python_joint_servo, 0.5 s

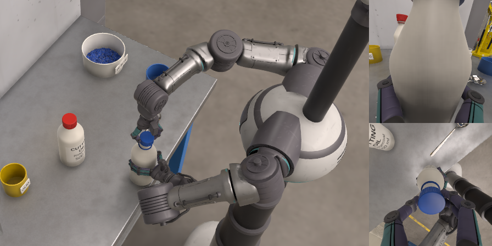R joints 97 -17 77 57 -76 -81 -162, 330 112 201, 0 0 -100, -58 -81 0, 28, tips 0 -19 95, 8 19 96, -8 21 96. L joints 64 32 43 106 131 -89 -137, 341 107 92, 97 -25 -7, -25 -97 0, 55, tips 0 32 95, 8 -34 96, -8 -34 97. Torso joints 478. Camera 32 814 1335, 17 -57 -81, -89 -44 13
right.servo_j([1.694, -0.302, 1.337, 0.994, -1.322, -1.412, -2.830])
right.gripper.move(0.028)
right.move_thumb(0.000, -0.019, 0.095)
right.move_index(0.008, 0.019, 0.096)
right.move_middle(-0.008, 0.021, 0.096)
left.servo_j([1.110, 0.558, 0.756, 1.848, 2.291, -1.552, -2.398])
left.gripper.move(0.055)
left.move_thumb(0.000, 0.032, 0.095)
left.move_index(0.008, -0.034, 0.096)
left.move_middle(-0.008, -0.034, 0.097)
torso.move(0.478)

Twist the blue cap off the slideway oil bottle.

right.servo_j([1.763, -0.093, 1.394, 1.340, -1.423, -1.342, -2.696])
right.gripper.move(0.014)
right.move_thumb(0.000, 0.017, 0.069)
right.move_index(0.008, -0.010, 0.081)
right.move_middle(-0.008, -0.011, 0.080)
left.servo_j([1.102, 0.554, 0.754, 1.833, 2.291, -1.547, -2.389])
left.gripper.move(0.040)
left.move_thumb(0.000, -0.008, 0.079)
left.move_index(0.008, 0.004, 0.086)
left.move_middle(-0.008, 0.003, 0.087)
